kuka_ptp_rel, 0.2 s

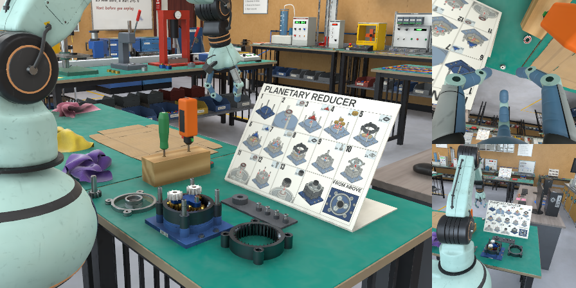R joints -11 33 87 -4 39 -66, 619 118 236, 29 3 -96, 17 98 9, 49, tips 0 -33 146, 28 16 146, -28 16 146. Torso joints 319. Base. Camera -257 -825 452, 63 73 -27, 75 -66 0

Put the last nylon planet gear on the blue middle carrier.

PTP_REL {A1 -1.79, A2 6.17, A3 -8.01, A4 -0.42, A5 -1.83, A6 8.26}
GRIP(49.5)
